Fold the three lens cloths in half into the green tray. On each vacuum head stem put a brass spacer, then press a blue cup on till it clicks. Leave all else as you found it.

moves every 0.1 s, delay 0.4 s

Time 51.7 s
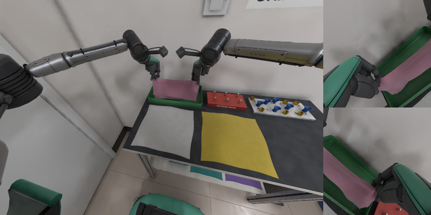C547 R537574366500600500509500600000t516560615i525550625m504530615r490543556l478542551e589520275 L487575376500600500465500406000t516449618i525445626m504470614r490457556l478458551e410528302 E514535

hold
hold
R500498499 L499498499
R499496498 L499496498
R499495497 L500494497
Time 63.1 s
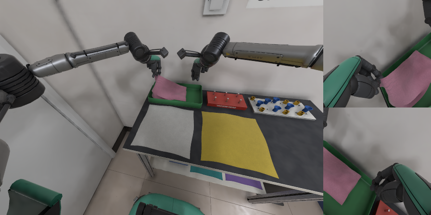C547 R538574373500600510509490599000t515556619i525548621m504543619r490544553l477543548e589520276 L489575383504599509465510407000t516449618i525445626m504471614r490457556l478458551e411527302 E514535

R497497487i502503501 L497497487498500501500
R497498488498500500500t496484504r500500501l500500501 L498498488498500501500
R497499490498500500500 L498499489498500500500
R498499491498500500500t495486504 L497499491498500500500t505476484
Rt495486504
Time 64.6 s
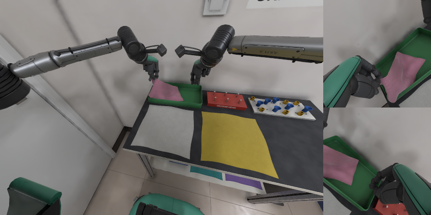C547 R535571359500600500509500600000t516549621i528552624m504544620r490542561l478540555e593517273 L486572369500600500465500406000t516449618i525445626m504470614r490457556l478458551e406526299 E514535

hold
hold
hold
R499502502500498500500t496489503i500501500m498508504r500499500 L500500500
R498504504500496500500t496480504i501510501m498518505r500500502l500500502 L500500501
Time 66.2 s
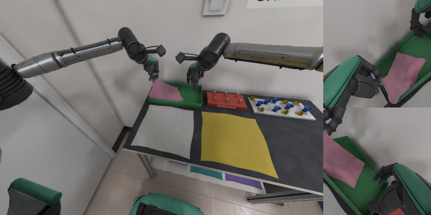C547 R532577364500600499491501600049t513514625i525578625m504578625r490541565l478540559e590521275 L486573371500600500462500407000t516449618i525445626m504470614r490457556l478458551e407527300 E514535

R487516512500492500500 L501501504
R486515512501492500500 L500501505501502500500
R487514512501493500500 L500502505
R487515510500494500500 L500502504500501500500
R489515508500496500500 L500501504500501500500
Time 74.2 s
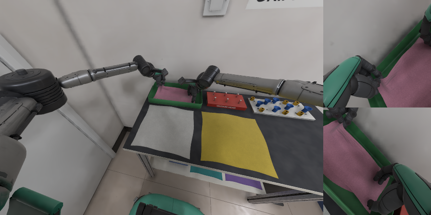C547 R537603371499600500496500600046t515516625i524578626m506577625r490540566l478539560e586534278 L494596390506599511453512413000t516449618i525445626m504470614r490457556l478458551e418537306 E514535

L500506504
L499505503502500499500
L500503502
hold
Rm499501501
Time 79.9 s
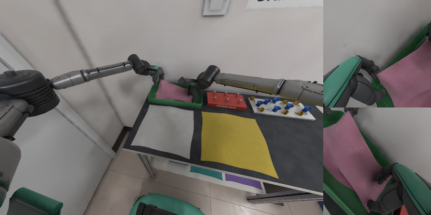C547 R537603371499600500496500600046t515516625i524577626m507578625r490540566l478539560e586534278 L491591392510598518453521414033t515477625i524429626m506430626r490460566l479461560e414537304 E514535

Ri499500500 L500509497494500503500e507497503
L501510496494500503500
L500509496495500503500
L500508496495500503500i500501500m499500500
Rm500501500 L500507498496500502500
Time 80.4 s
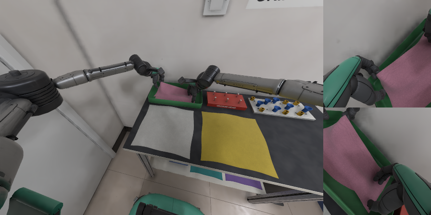C547 R537603371499600500496500600046t515516625i524577625m506577626r490540566l478539560e586534278 L490595390506599511452512413033t515477625i523430625m507429626r490460566l479461560e416538305 E514535

L500506498496500502500
L500505498497500502500i501500500
Li501499500
hold
hold
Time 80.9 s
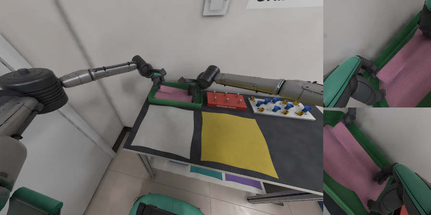C547 R537603371499600500496500600046t515516625i523577625m506577625r490540566l478539560e586534278 L490599388501600502452502412032t515477625i523430625m506429626r490460566l479461560e419537306 E514535

Rm501500501 Lt500501500i499498501m500501499
Lt500508501i498490502m500509494
Lt500521502i496477502m499519479
Lt500529499i494472498m500525461
Rm500501500 Lt500526497i494477496m501517462
Lm501506477
Li498495498m501502491
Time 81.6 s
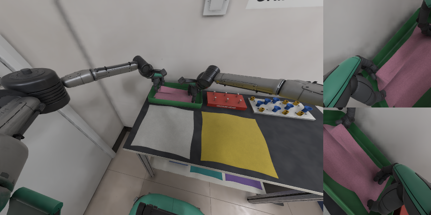C547 R537603371499600500496500600046t515516625i523577625m507577625r490540566l478539560e586534278 L490600388500600500452500412038t515482625i523422627m506436621r490460566l479461560e420538307 E514535

Lm500500495
Lm500499496
Lm500499497
Rm499500501
Ri501500500
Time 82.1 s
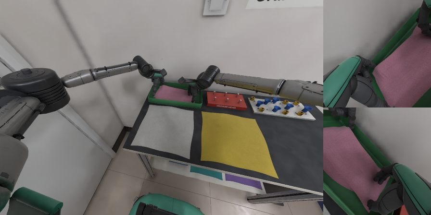C547 R537603371499600500496500600046t515516625i523577625m507577625r490540566l478539560e586534278 L490600388500600500452500412070t515512623i516396624m506457578r490460566l479461560e420538307 E514535

hold
hold
Rm500501500
Ri499500500
hold
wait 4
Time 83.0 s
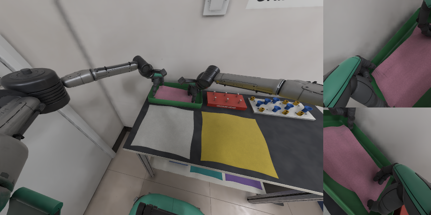C547 R537603371499600500496500600046t515516625i524577625m506577625r490540566l478539560e586534278 L490600388500600500452500412070t515512623i516398625m506456574r490460566l479461560e420538307 E514535

hold
hold
Rm501500501
Ri501500500
hold
Rm500501501
hold
Ri499500500
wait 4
Rm500501500
hold
hold
R500496499 L500494500t500494501i499502500
R500491499 L499488500t500488501i499507500
R500486500 L499484499t500485501i499510500
R500484500500501499500 L499483498t500487500i500508499
R500482499m500499500 L498484496500499500500t500488500i500509499
R499482498500501500500 L497484495500498500500t500488500i500511500
R499481495500502500500 L495485490500497500500t500494500i500505500
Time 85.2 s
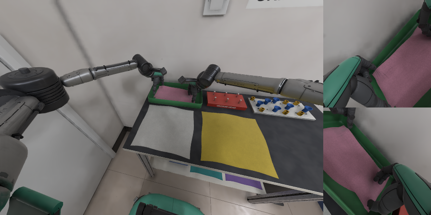C547 R537602371499600500496500600046t515516625i523577625m507578625r490540566l478539560e586534278 L490598388500600500452500412061t515506624i515403626m506456574r490460566l479461560e420537306 E514535

R498480492500502500500 L494485484500497500500t500496500i500505500e485490494
R497481484500503500500 L491487477499496500500t501498500i501505500e479490490
R496483477500504500500 L490490472499495500500t501483497i502519497m500500498r500500498l500500498e477492488
R495489474500504500500 L489494471500495500500t501500500i500502500m500500499r500501500l500501500
R495495474499504500500 L490498471500496500500t499503500i499495500m500500501r500500501l500500501
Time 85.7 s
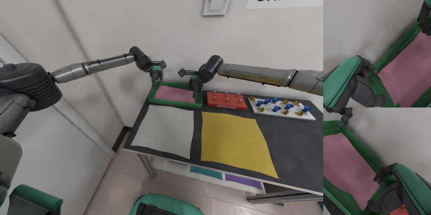C547 R537593370500600500498500600046t515516625i523577625m506577625r490540566l478539560e588529277 L489590385500600500454500411035t515487624i515418625m506456574r490460566l479461560e416534305 E514535

R495499474499504500500 L491500472499496500500t499507501i499491501m500500501r500500501l500500501
R494500475500503500500 L492501473499497501500
R495501475500503500500 L492501474499497501500
R495501476499503500500 L493502475500497500500
R495501478499503500500e504494496 L494502478500498500500
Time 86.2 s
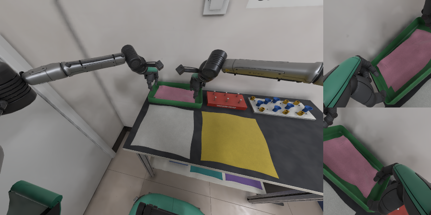C547 R535586360500600500504500600046t515516625i523577625m506577625r490540566l478539560e594524273 L484585373500600501461501408023t516480624i516428625m506456573r490460566l479461559e405530299 E514535

R495501480 L494503480499498500500
R496501482500502500500 L495503482499498500500
R496502484 L496503483
R497502486499501500500 L497503485500499501500
R497502487499501500500 L497503488
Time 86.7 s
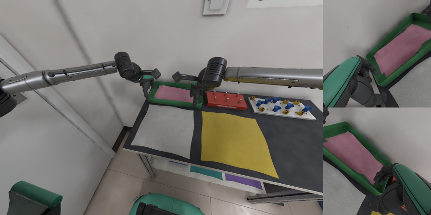C547 R532586346500600500511500599046t515516625i523577625m506577625r490540566l478539560e598522270 L480586358500600501466501406031t515484624i515422625m506456574r490460566l479461560e397531293 E514535

R498501492 L498501493
hold
hold
R500500500 L500500500
hold
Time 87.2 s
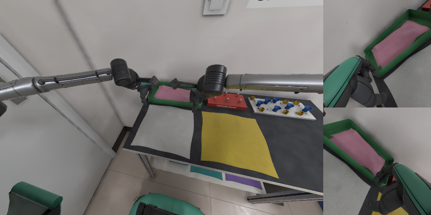C547 R531587338500600500513500599046t515516625i523577625m506577625r490540566l478539560e599521269 L478588350500600500469500405031t515484624i515422625m506456574r490460566l479461560e393532289 E514535

Rt500497500i500504501m499496498
Rt500488501i497514501m499480487
Rt500479500i495522500m499472471
Rt500476498i494522497m500474459
Ri494514497m501487465
hold
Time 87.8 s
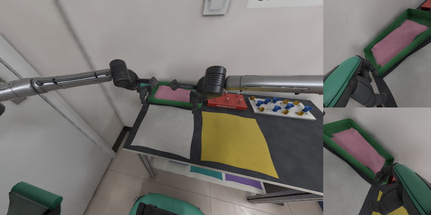C547 R531587337500600500514501599047t515515625i523580626m506574624r490540566l478539560e599521269 L478588349500600500469500405031t515484624i515422625m506456574r490460566l479461560e393532289 E514535

Rt500497499m500500492
hold
R500500499t500507501i500497501m500500499 L500500499
R499500496t500513502i500492502 L500500496
R498501493t500516501i500489501 L499501493
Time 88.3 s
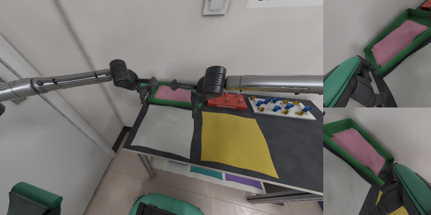C547 R531587337500600500514501599071t515489623i515606624m506544576r490540566l478539560e599521269 L478588349500600500469500405031t515484624i515422625m506456574r490460566l479461560e393532289 E514535

R497501491t500513500i500487500 L498502491e498497497
R497502490t500511500i500488500 L498502490500499500500
R497503489t500508500i500487500 L498503489
R497504488500500499500t500509500i500495501 L498505488
R496505487t501522497i501483499m500500498r500500498l501500498 L498506487
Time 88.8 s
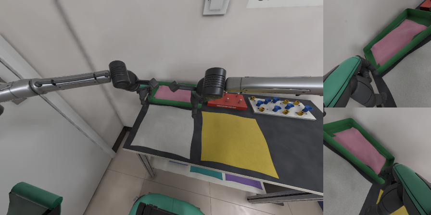C547 R530588336500600500513501599055t515500625i515597625m506544574r490540566l478539560e600521268 L478588348500600500469500405031t515484624i515422625m506456574r490460566l479461560e393532288 E514535

R496506486t500502500i500496500m501500500r499500500l501500500 L498506486
R496507486t501511499i501485498m500500499r500500499l500500499 L498508486
R496508486t500491501i500504500m500500501r500500501l500500501 L498509486500500499500
R496510487 L497510487
R496510488 L497511488
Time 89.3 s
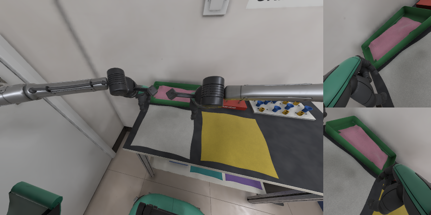C547 R528590329500600500514500599021t515523623i515575625m506544573r490540565l479539559e600522268 L477591341500600500470500405031t515484624i515422625m506456574r490460566l479461560e390532286 E514535

R497510490 L498511490
R498510491501500500500 L498511492
R498511493 L499511493
R499511494 L499511494
R499510495 L499510495
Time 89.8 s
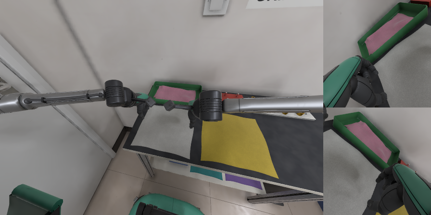C547 R527595323500600500514500599030t515516624i515578625m506544574r490540566l479539560e601524268 L476596335501600500470500405031t515484624i515422625m506456574r490460566l479461560e388534283 E514535

R499509496 L499509496
R499508497 L499508497
R500507498 L499507497
R500504499 L500504499
hold
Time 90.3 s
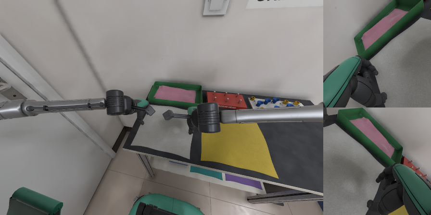C547 R526601319500600500514499599031t515515624i515578625m506544574r490540566l479539560e600527269 L475602331501600500470500405031t515484624i515422625m506456574r490460566l479461560e387535282 E514535

R500500499 L500500500
hold
L500500499
R500503500 L501503499500500501500
R500506499499500501500 L501506499
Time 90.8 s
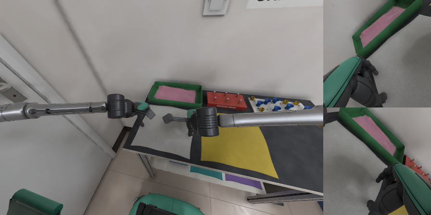C547 R526603319500600500514499599031t515515624i515578625m506544574r490540566l479539560e600528269 L475604331501600500470500405031t515484624i515422625m506456574r490460566l479461560e387536282 E514535

R500506499 L500506500
R500503500 L500504500
R500503500 L499504500
hold
L499503500500500501500
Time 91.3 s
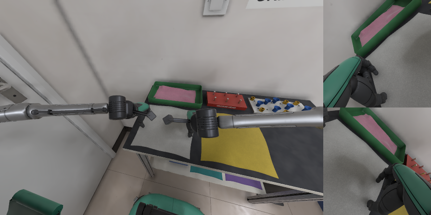C547 R526605318500600500514500599031t515515624i515578625m506544574r490540566l479539560e600529269 L475605330500600500469500405031t515484624i515422625m506456574r490460566l479461560e388537282 E514535

Li500500501
Ri499501500 L499503500500500500500
Lt501500501
hold
Rt500503500i500498500 Lt500497500i500504500
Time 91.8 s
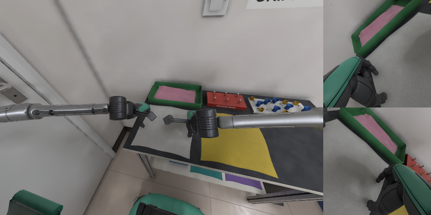C547 R526605319500600500514500599031t515515624i515578625m506544574r490540566l479539560e600529269 L475606331499600500469500405031t515485624i515422625m506456574r490460566l479461560e388537283 E514535

Rt500505500i500495500 Lt500495500i500506500
L499503500i500507500
R501502500 L499503500
Rt500505500 Lt500494499i500503499
Rt500505500i500495500
Rt500505500 Lt500494499
R500503500t500505500i500495500
Rt500505500i500495500 Li500501500
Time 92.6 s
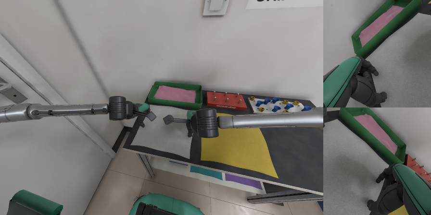C547 R526605319499600500514500599029t515517624i515576625m506544574r490540566l479539560e600529269 L475606331500600501469501405028t515483625i515424626m506457574r490460566l479461560e388537283 E514535

Rt500506500i500494500
hold
Rt501507500i501493500 Lt501496500
Rt501502499i501492499
R501503500i501491499 L499504501
Rt500501499 Lt501495500
R500502499 L499503501t501500500
Ri500493500 Lt501495499i501505499m500500499r500500499l500500499
R500503499t500499500 Lt501490498i501510498m500500497r500500497l500500498
Ri501492499 Lt501488498i501511498l501500497
R500504498i501490499 L500502500t501488498m500500497r500500497
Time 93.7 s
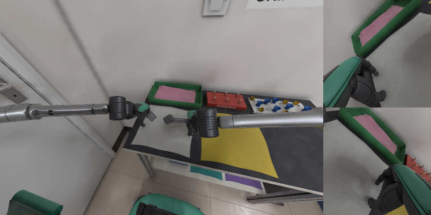C547 R526605319500600500514500599021t515521624i515570626m506544574r490540566l479539560e600529269 L475606331500600500469500405024t515479624i515424625m506457574r490460566l479461560e388537283 E514535

L500502501t501490499i501505500m500500497r500500497l501499497
Ri501490499 Lt501492499i501504500m500500497r500500497
R500500500500500500500i502489499 L500500500t501493499i500504500m500500497r500500497l500500498
Ri502489498 Lt501492498i500504499m500500497r500500497l500500498
Ri501491499 Lt500494499i500504500m500500497l500500498
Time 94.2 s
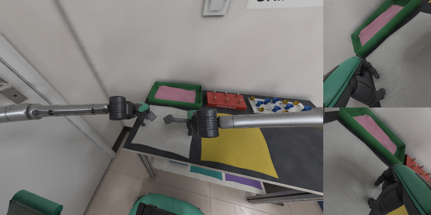C547 R526605319500600501514499599021t515520624i515567626m506544574r490540566l479539560e600529269 L475606330500600500469500405013t515473623i516434623m506457571r490460563l479461557e388537283 E514535

Ri500494500 Lt500495499i500503499m500500497r500499498l500499498
Ri500495500 Li500503500m500499498r500499498
Ri501494499 Lt500496499i500503499m500499498l500499499
Rt500502500i500498499 Lt500497500m500499499r499499499l500499499
Rt500508499i501495498m500500499r500500499l500500499 Lt500497500i500503500
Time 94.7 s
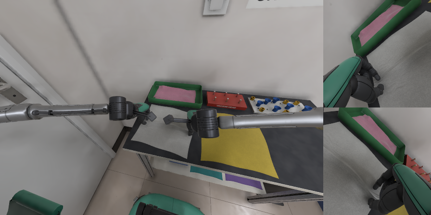C547 R526605319500600501514499599015t515520624i516555626m506544574r490540566l479539560e600529269 L475606330500600500469500405001t516464622i516440623m507457566r490460559l479460553e388537282 E514535

Rt500504500i500501500m500500501r500501500l500499500 Li500503500r500499499l500499499
Rt500506500i500499500m500500501r500500501 Lt500497499r500498499
Rt500505501r500500501 Lt500495499i501504499
Rt500506501
Rt500506500 Li501504499
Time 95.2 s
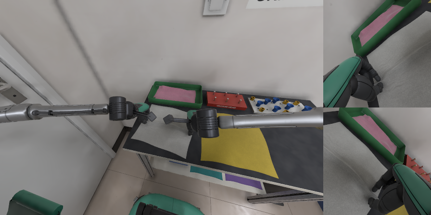C547 R526605319500600501514499599009t515522624i517548624m506544574r490540566l479539560e600529269 L475606330500600500469500405000t516461622i516443623m507455563r490459557l478459551e388537282 E514535

Rt500508500 Li501505499
Rt500508500
Rt500507500 Lt499495499
Rt500507499 Li500506498
Rt500508497i501494498m500500499r500500499
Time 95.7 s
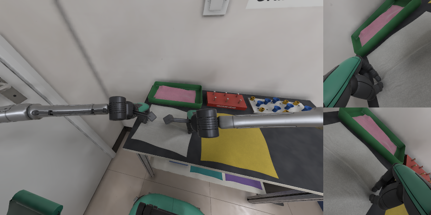C547 R526605319500600501514499599002t515529625i517548625m506544575r490540566l478539560e600529269 L475606330500600500469500405000t516460622i517443624m507455563r490457556l478458551e388537282 E514535

Rt501512496i502489496m500500497r500500497l501501498 Lt499494498
Rt501514495i502487495
Rm500500497r500500497l501501497
Rt501515495m500500497r500500497
R500499501m500500497r500500497l500500498 L500500501
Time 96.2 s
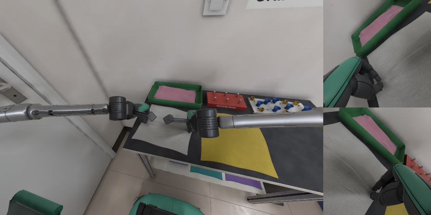C547 R526604319500600501514499599000t515535626i517550625m506544575r490540566l478539560e600529269 L475606330500600500469500405000t516459623i516444624m507455563r490457556l478458551e388537283 E514535

R500497501m500500497r500500497l500500498 L500498501
R500495501m500500497r500500497l500500498 L500496500
R499494500499499500500m500500497l500501498 L500494500499501500500
R499493500m500500497r500501497l500501498 L500492500
R500491500m500500497l500501498 L500491500
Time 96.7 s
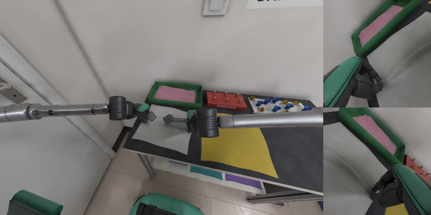C547 R526604319500600501514499599000t515534625i517548625m506544569r490540561l479540556e600529269 L475605330500600500469500405000t516459623i516444624m507455563r490457556l478458551e388537283 E514535

R500490500500499500500l500501498 L501490499500501500500
R499489501m500501498r499501499 L501488499
R499488501500499500500l500501499 L501488499500501500500
R500488501r500501499 L500488500500501500500
R500488502500498499500r500501499 L500488500500501500500
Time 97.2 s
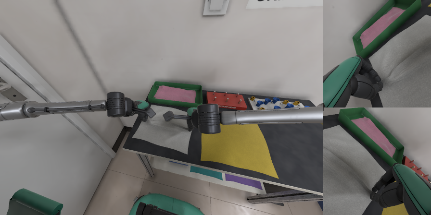C547 R526601319500600500513500599000t515534625i517548625m506544564r490541557l478541552e601527268 L475602330500600500469499405000t516459623i516444624m507455563r490457556l478458551e387536282 E514535

R500488502 L501487499500501500500
R500489502500499500500 L501488499
R501490501r500501500 L500490499500501500500
R501491501499499500500 L500491499500501500500
R500492502 L500492499500501500500
